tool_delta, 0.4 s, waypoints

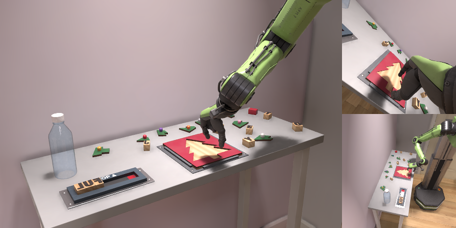R 120 411 936, 13 98 17, -54 -8 84, 31, tips 15 15 124, 15 78 126, 6 43 74, -10 40 66. Base. Camera 491, -1 33 94, 100 3 0

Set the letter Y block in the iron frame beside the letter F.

R499500500500500500501t500500500m499500500r500500500 B396504458
